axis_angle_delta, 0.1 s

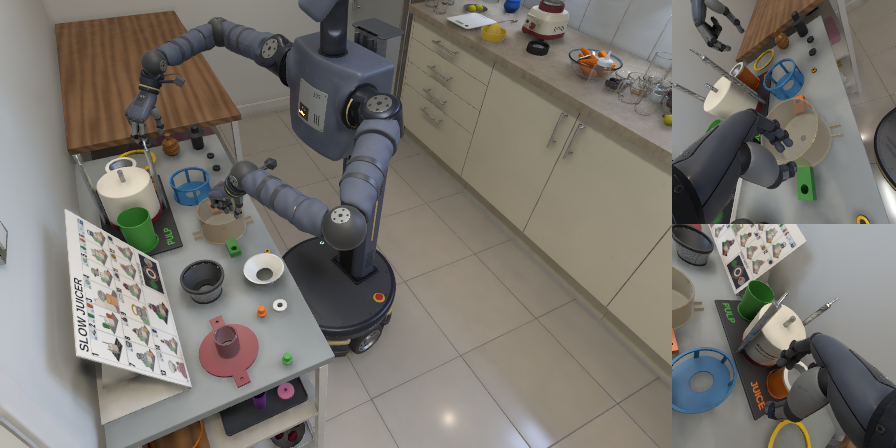R 474 -365 948, -1 -1 -100, 89 46 -2, 53, tips 15 7 125, 24 73 125, 6 77 126, -10 40 66, -22 39 60. L 403 -2 863, 0 0 -100, -17 99 0, 20, tips 15 -29 124, 23 -65 126, 6 -64 125, -10 -40 66, -22 -39 60. Base. Camera 775 887 1718, -47 -54 -69, -78 63 4

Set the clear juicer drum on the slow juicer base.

right position: -2.5 2.5 1.1; rotation: 0.05 0.03 1.00 9.0; gripper: 3.6; thumb: 0.0 1.1 0.0; index: 0.0 -0.5 0.0; middle: 0.0 -1.2 0.0; ring: 0.0 0.0 0.0; little: 0.1 0.1 -0.1
left position: 0.0 0.0 0.0; thumb: 0.0 0.0 0.0; index: 0.0 0.0 0.0; middle: 0.0 0.0 0.0; ring: 0.0 0.0 0.0; little: 0.0 0.0 0.0
